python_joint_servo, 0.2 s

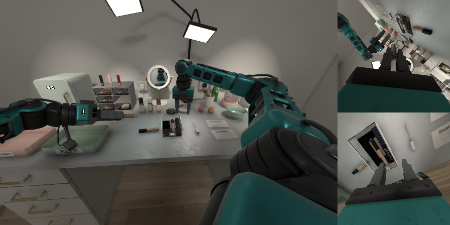R joints 111 84 -99 95 91 -102 -106, 381 -499 136, -1 -4 -100, -89 -45 3, 46. L joints 95 2 -99 62 -14 45 137, 476 -217 193, -21 -92 -34, 84 1 -54, 18. Torso joints 63. Camera 100 -69 404, 58 -66 -48, -75 -66 0
right.servo_j([1.937, 1.473, -1.734, 1.661, 1.589, -1.787, -1.857])
right.gripper.move(0.046)
left.servo_j([1.652, 0.030, -1.736, 1.079, -0.244, 0.782, 2.392])
left.gripper.move(0.018)
torso.move(0.063)

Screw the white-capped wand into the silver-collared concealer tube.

right.servo_j([1.881, 1.560, -1.745, 1.583, 1.561, -1.713, -2.185])
left.gripper.move(0.016)
